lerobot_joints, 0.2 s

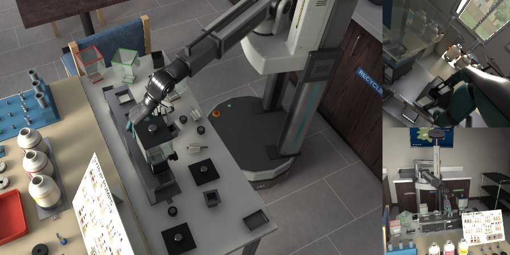R joints -36 85 121 -14 -51 23, 630 403 195, -1 -1 -100, 95 31 -2, 63, tips 15 8 122, 24 87 123, 6 86 123, -9 30 73, -18 31 64. Torso joints 689. Base. Camera 566 1255 1322, -9 -59 -80, -99 16 -1
{"j1.pos": -36.3, "j2.pos": 85.1, "j3.pos": 120.6, "j4.pos": -13.8, "j5.pos": -51.2, "j6.pos": 23.4, "grip.pos": 68, "thumb_x.pos": 15.2, "thumb_y.pos": 8.3, "thumb_z.pos": 122.3, "index_x.pos": 23.7, "index_y.pos": 86.8, "index_z.pos": 123.2, "middle_x.pos": 6.2, "middle_y.pos": 86.0, "middle_z.pos": 123.0, "ring_x.pos": -8.7, "ring_y.pos": 30.0, "ring_z.pos": 73.0, "little_x.pos": -17.9, "little_y.pos": 31.3, "little_z.pos": 64.3, "t1.pos": 689.4, "forward.pos": 0.0, "left.pos": 0.0, "turn_left.pos": 0.0}

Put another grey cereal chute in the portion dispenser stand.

{"j1.pos": -36.3, "j2.pos": 86.3, "j3.pos": 119.5, "j4.pos": -13.6, "j5.pos": -52.4, "j6.pos": 23.0, "grip.pos": 72, "thumb_x.pos": 15.2, "thumb_y.pos": 6.4, "thumb_z.pos": 122.3, "index_x.pos": 23.7, "index_y.pos": 88.2, "index_z.pos": 123.2, "middle_x.pos": 6.2, "middle_y.pos": 89.0, "middle_z.pos": 123.0, "ring_x.pos": -8.7, "ring_y.pos": 30.9, "ring_z.pos": 76.1, "little_x.pos": -18.0, "little_y.pos": 32.0, "little_z.pos": 67.2, "t1.pos": 689.5, "forward.pos": 0.0, "left.pos": 0.0, "turn_left.pos": 0.0}
